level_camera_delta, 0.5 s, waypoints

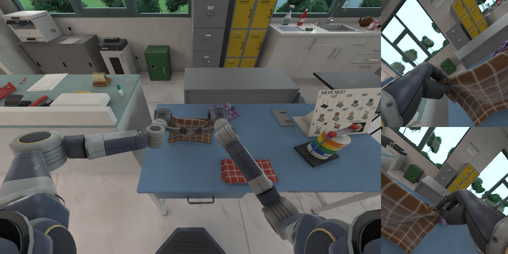R 116 516 516, 0 85 52, 0 -52 85, 0, tips 20 51 120, 32 59 126, 5 55 124, -13 51 122, -28 53 109. L -113 516 516, 0 85 53, 0 53 -85, 0, tips 19 -47 122, 23 -59 127, 5 -50 124, -12 -48 122, -28 -50 110. Base. Head 0 48. Camera 1541, 0 75 67, 100 0 0

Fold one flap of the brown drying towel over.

R500515446494500500500t501524485i487478490m500492496r500500500l500500500 L500515446494500500500t501471483i497526489m500506497r500499500l500500500 B500500500
